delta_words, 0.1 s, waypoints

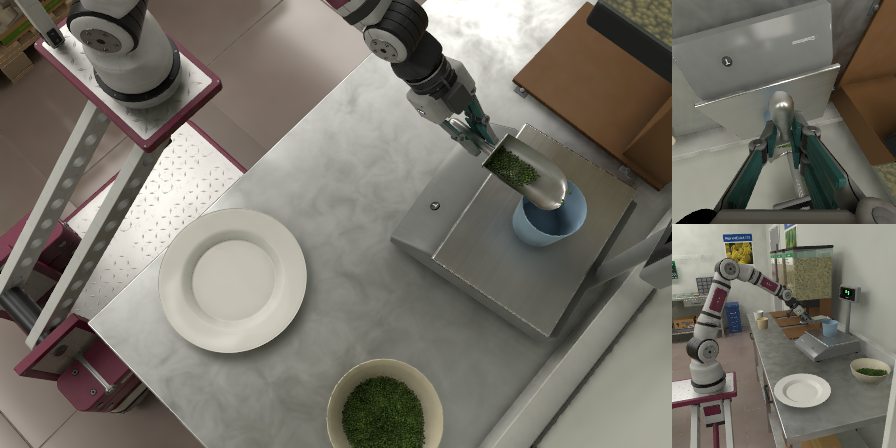R 225 885 428, 59 75 -30, 67 -24 70, 17. Camera 1115, 0 95 31, 100 0 0

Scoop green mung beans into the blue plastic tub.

R right 6 up 29 near 8 tipaway 13 cw 1 tipleft 10 close 17
